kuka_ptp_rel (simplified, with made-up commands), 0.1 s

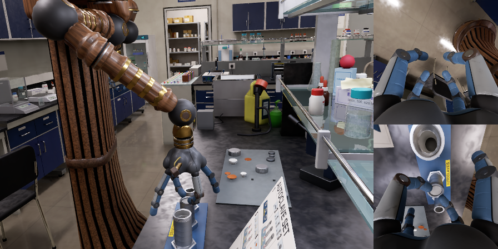R joints 101 96 -131 112 78 -50 -105, 334 -660 109, 0 -1 -100, -47 88 -1, 29, tips 0 -25 163, 116 0 177, -1 24 163, -116 0 177. L joints -8 -57 96 132 67 -115 108, -56 635 284, 0 0 -100, 90 -43 0, 60, tips 0 40 179, 39 0 178, 0 -39 178, -39 0 178. Torso joints 516. Base. Camera 307 -1538 606, 4 96 -27, 100 -6 -4

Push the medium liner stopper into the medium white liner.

R: PTP_REL {A1 0.44, A2 0.25, A3 -0.21, A4 1.52, A5 -2.90, A6 0.30, A7 2.77}
R: GRIP(37.1)
R: SET_thumb({thumb_x 0.0, thumb_y -1.3, thumb_z 0.0})
R: SET_index({index_x 8.6, index_y 0.0, index_z -4.5})
R: SET_middle({middle_x 0.0, middle_y 1.8, middle_z 0.0})
R: SET_ring({ring_x -8.0, ring_y 0.0, ring_z -4.5})
L: GRIP(59.4)
